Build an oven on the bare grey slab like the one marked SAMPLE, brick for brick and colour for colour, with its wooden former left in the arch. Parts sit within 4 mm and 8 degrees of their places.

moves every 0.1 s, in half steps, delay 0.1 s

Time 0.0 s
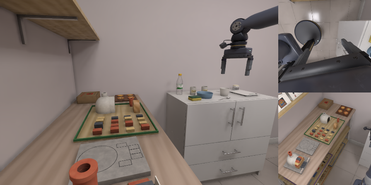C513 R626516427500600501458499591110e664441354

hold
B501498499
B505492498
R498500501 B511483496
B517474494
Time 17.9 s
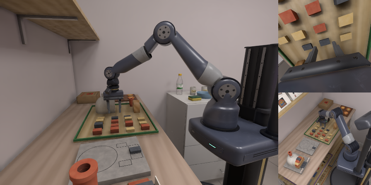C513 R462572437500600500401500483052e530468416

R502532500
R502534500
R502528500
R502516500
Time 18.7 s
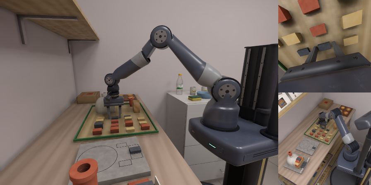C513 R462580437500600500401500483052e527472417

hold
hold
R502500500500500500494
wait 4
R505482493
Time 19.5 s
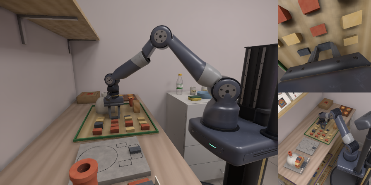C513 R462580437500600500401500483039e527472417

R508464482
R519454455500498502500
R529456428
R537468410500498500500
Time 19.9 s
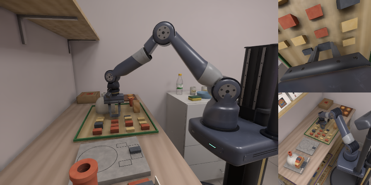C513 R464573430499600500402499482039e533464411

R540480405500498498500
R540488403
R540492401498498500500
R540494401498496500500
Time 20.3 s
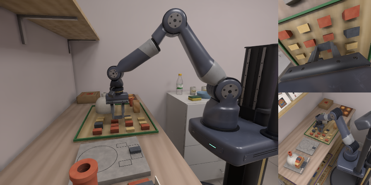C513 R473569409500600501402500481039e540457401

R540496403
R540496403500498500500
R540494401
R538494403
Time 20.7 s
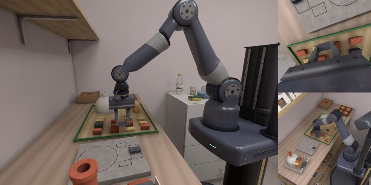C513 R481568387499600501402499479039e545454391

R540496401498498498500
R540498403498496498500
R538502405
R537508410500498500500
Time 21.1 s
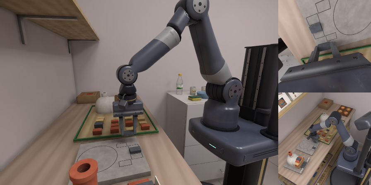C513 R489568365500600500403500477039e550452382

R534514421500498500500
R523522446
R511524475
R505514493
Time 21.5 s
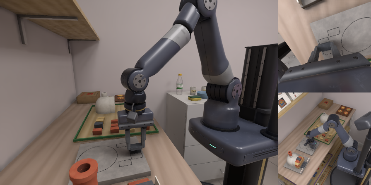C513 R495572350499600501403500477039e549454375

hold
hold
hold
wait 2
R499500504
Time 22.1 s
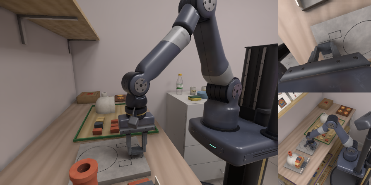C513 R496573349500600500403500477039e549454375

hold
hold
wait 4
R502506502
R501512504
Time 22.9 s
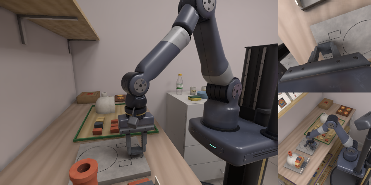C513 R495574349500600500403500477039e549455375

R501514504
R501512504
R500510502
R500506502
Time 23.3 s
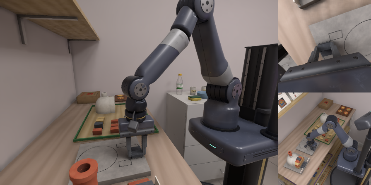C513 R495577350500600500403500477039e547456374

hold
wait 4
R500500502500500500513
hold
hold
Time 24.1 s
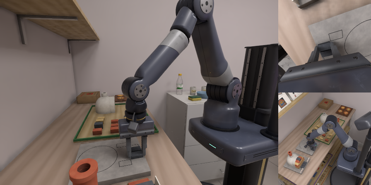C513 R495577350500600500403500477047e547456374

R502498500
hold
hold
hold
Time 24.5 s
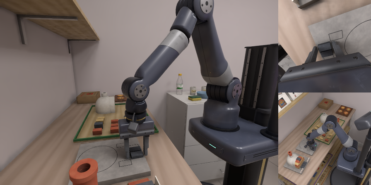C513 R495577350500600500403500477052e547456374

R498490519
R495480540
R489480570
R484484594
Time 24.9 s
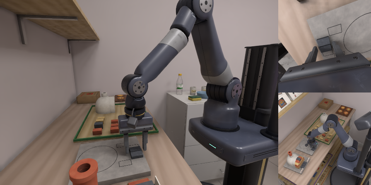C513 R494574358500600500403500477052e548454379

R483490606500502500500
R483492610500504502500
R483496610
R483496606500502500500
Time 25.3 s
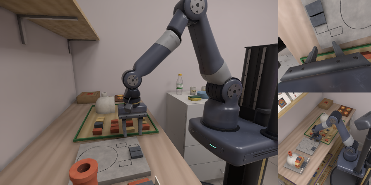C513 R490573382499600500402499478052e547452390

R481496609
R481496611502502500500
R483496610502504500500
R483496606
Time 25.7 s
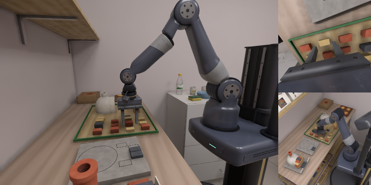C513 R486572406500600500402500480052e545453401

R481496609
R481496609500502500500
R484498602500504500500
R486498593
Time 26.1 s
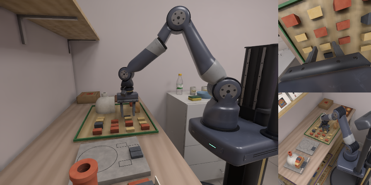C513 R482571429500600499402500482052e542457412

R488498568
R492496547
R497498523
hold
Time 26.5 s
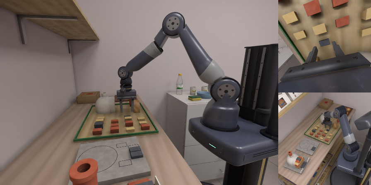C513 R480571441500600500402500482052e541459418

hold
hold
hold
R502498498
R501498496
